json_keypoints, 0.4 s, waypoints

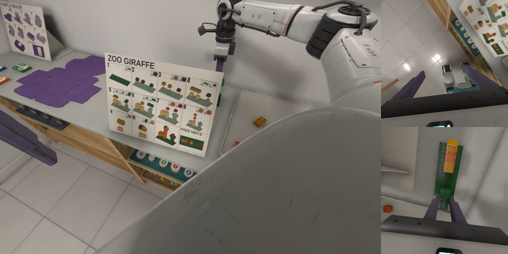R 515 -492 116, -1 0 -100, 62 -78 0, 30. L 346 139 295, 0 0 -100, 0 -100 0, 128. Base. Head -37 52. Camera 130 -45 497, 49 -37 -78, -60 -80 0
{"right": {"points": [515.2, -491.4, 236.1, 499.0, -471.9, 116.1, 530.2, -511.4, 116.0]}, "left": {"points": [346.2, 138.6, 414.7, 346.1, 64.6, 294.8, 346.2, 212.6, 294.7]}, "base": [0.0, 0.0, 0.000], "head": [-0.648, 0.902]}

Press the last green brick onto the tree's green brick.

{"right": {"points": [515.7, -491.8, 231.5, 503.1, -475.4, 111.6, 528.0, -507.1, 111.4]}, "left": {"points": [346.1, 138.5, 414.6, 346.0, 64.5, 294.6, 346.0, 212.5, 294.5]}, "head": [-0.647, 0.901]}
